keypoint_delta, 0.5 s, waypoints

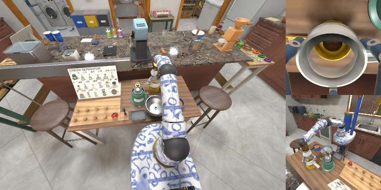R 117 695 681, 0 100 -2, -93 1 36, 111, tips 0 -67 147, 54 30 147, -54 31 146. Base. Head -6 54. Camera 801, 0 81 59, 100 0 0

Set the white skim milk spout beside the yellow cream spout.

R500525500487500508515500497t500516501i476488499m525487499 B500500500
